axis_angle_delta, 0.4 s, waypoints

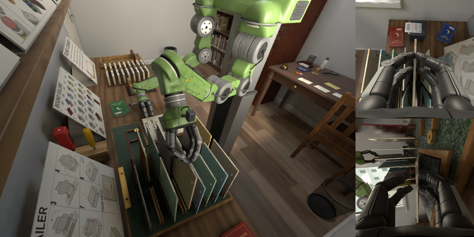R 491 11 74, 0 98 -20, 0 -20 -98, 14, tips 18 -15 146, 18 15 147, -18 15 147, -18 -13 146. L 504 486 310, 1 62 -79, 100 -1 0, 0, tips 18 7 146, 18 -6 146, -18 -8 147, -18 9 147. Base. Camera 655 717 695, -33 -67 -66, -91 40 5

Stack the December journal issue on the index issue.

right position: 0.0 -2.9 1.3; rotation: 0.68 0.57 -0.46 0.6; gripper: 2.0; thumb: 0.0 -0.4 0.0; index: 0.0 0.4 0.0; middle: 0.0 0.4 0.0; ring: 0.0 -0.4 0.0
left position: -1.3 0.0 3.1; rotation: 0.81 0.56 0.19 0.6; thumb: 0.0 -0.4 -0.1; index: 0.0 0.4 -0.2; middle: 0.0 0.6 -0.2; ring: 0.0 -0.6 -0.2
base: 0.0 0.0 0.0
